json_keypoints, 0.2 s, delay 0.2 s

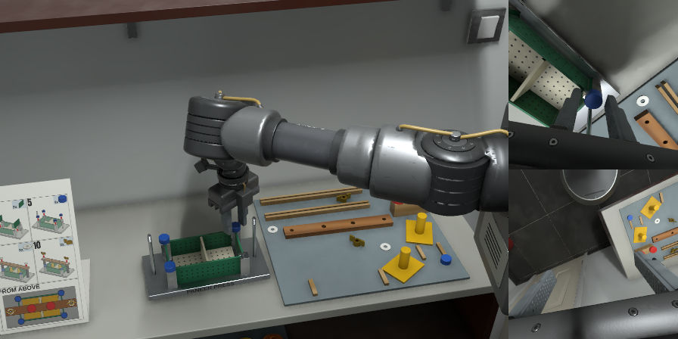R 382 -62 451, 0 0 -100, 0 100 0, 110. L 431 594 81, 0 0 -100, 71 -71 0, 34. Base. Camera -712 527 1066, 81 2 -59, 1 -100 -1
{"right": {"points": [381.7, -61.7, 570.7, 381.6, -126.7, 450.7, 381.6, 3.3, 450.7]}, "left": {"points": [430.5, 594.3, 201.2, 449.8, 574.8, 81.2, 411.3, 613.3, 81.1]}, "base": [0.0, 0.0, 0.000]}

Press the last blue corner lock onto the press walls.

{"right": {"points": [381.6, -62.0, 570.4, 381.5, -126.9, 450.4, 381.4, 3.1, 450.5]}, "left": {"points": [430.3, 594.3, 209.3, 449.5, 574.7, 89.4, 411.1, 613.2, 89.3]}}
